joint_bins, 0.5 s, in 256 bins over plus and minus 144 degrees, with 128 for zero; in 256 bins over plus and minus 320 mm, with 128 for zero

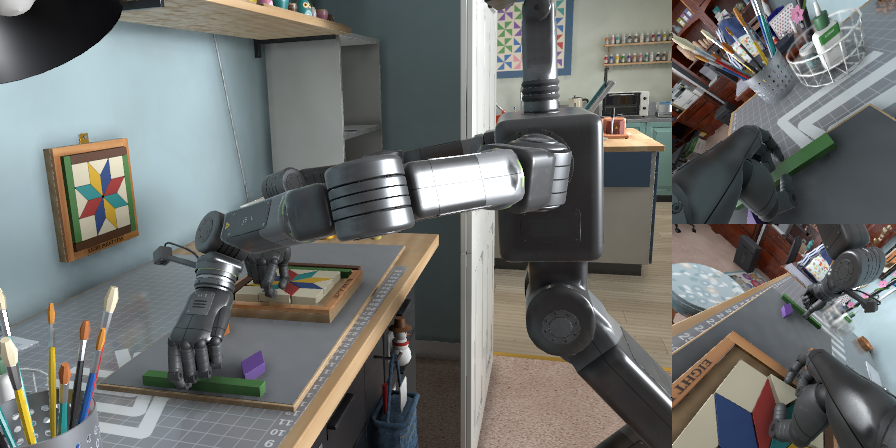R joints 82 2 -83 66 96 -59 -31, 494 149 914, 0 0 -100, 2 100 0, 17, tips 17 24 107, 18 68 108, 7 45 63, -10 43 56, -22 42 51. L joints 98 56 -111 87 62 -93 124, 498 468 888, 0 0 -100, 2 -100 0, 9, tips 17 -30 106, 18 -65 107, 6 -44 74, -10 -40 66, -21 -39 59. Torso joints 282. Base. Camera 56 1191 1302, 28 -93 -22, -96 -28 -4

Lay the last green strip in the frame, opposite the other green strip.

128 128 128 128 128 128 127 49 128 123 130 127 133 130 128 128 128 128 128 128 128 128 128 128 128 128 128 128 128 128 9 128 127 127 129 130 127 128 128 127 128 128 127 128 128 127 128 128 128 128
